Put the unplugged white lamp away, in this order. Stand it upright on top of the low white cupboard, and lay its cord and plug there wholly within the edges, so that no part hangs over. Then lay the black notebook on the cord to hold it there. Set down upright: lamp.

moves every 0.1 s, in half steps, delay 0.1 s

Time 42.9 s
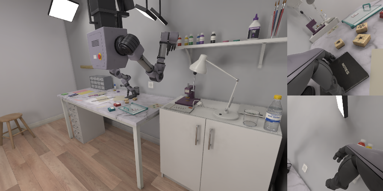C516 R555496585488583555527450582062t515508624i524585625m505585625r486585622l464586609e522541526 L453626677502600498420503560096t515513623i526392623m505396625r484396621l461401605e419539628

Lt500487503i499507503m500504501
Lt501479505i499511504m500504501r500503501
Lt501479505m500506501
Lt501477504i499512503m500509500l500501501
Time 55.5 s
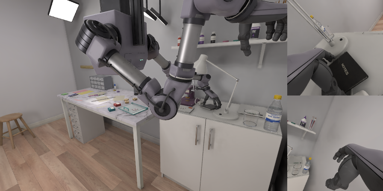C516 R582496356546583533586450508062t515508624i524585625m505585625r486585622l464586609e515541363 L636611527501600497452503587096t515516621i526392623m505390623r484390620l460398603e554535532

L502486502498500498500t500503499
L502482502l500499499
L502480502498500500500
L504482502t500499501
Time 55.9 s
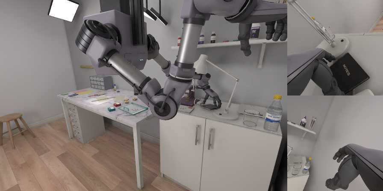C516 R582496356546583533586450508062t515508624i524585625m505585625r486585622l464586609e515541363 L636608528501600496452504587096t515518620i526394624m505390623r484390620l461400604e553534534

L504486500498500500500t500498501
L502490500l499496498
L500494500t500498500
Ll499497498
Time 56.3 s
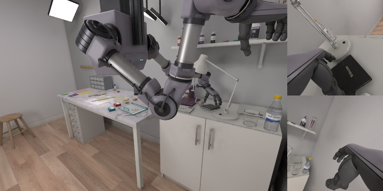C516 R582496356546583533586450508062t515508624i524585625m505585625r486585622l464586609e515541363 L637605528501600495452505587096t515516621i526394624m505390623r484390620l461399604e553533535

Ll499497498
hold
Li500503501m500502501r500502501l500501501
L500500498500496496500t500496502i499507501m500505502r501506502l501505503
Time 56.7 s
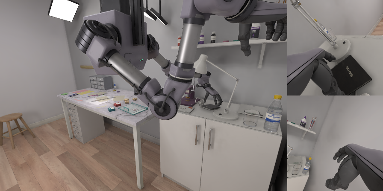C516 R582496356546583533586450508062t515508624i524585625m505585625r486585622l464586609e515541363 L637605528501600495452505587096t515516621i526394624m505390623r484390620l460395601e553533535

L498498494500494492500t500493503i499509501m500508502r501509501l502507504
L492496488501492486500t500490503i499507499m500510501r501511501l502508504
L491494482503488480500t500491502i500501499m500511500r500505500l501506503
L489494476503482476500i500499499m500505500r500505500l500502501
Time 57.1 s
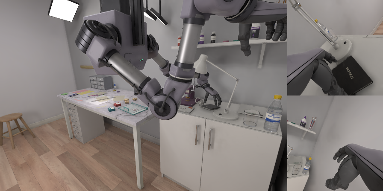C516 R582496356546583533586450508062t515508624i524585625m505585625r486585622l464586609e515541363 L636605526509599496448508585090t515507624i525406626m505400625r485401622l462404606e544532544

L487492472503480472500t500496500i500499500m500500501r500504500l500502501
L485492471503480470500t500494501i500504500m500500501
L487494470503482470500t500499500i500501500m500502500r500501500l500501500
L489492470501484472500t500496500i500501500m500500499
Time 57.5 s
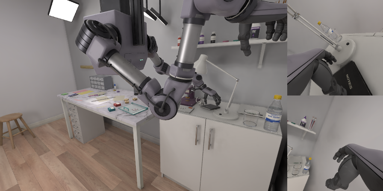C516 R582496356546583533586450508062t515508624i524585625m505585625r486585622l464586609e515541363 L634603521529596502438517577081t516501625i525407626m505403626r485405622l462406607e532529552

L487492470501484474500t500490501i500504501m500502500
L483490467503486478500t499500500i500499500m500502500l500498499
L474490459503488482500m500502500
L464488451505488486500
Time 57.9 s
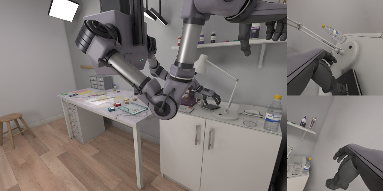C516 R582496356546583533586450508062t515508624i524585625m505585625r486585622l464586609e515541363 L631600514545589507435527571075t515496625i525408626m505405626r485405622l463410609e520538550

L454486444506492494500
L446482436506494500500
L441482434506494502500
L439482430508496504500
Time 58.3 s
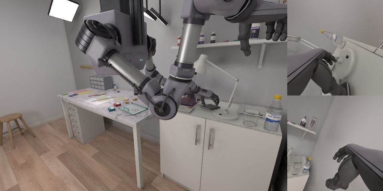C516 R582496356546583533586450508062t515508624i524585625m505585625r486585622l464586609e515541363 L621597501548587514432527568080t515500625i525406626m505406625r485405622l463410609e510544545

L437482430508496504500
L441480432506496504500
L446484440504498504500
L458488454504498504500
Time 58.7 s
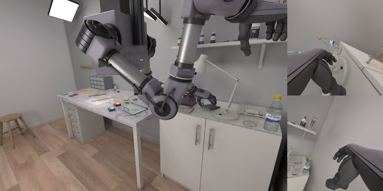C516 R582496356546583533586450508062t515508624i524585625m505585625r486585622l464586609e515541363 L608593486545587520429522567080t515500625i525406626m505406625r485405622l463410609e498555532

L473490469
L485494481502500502500
hold
hold
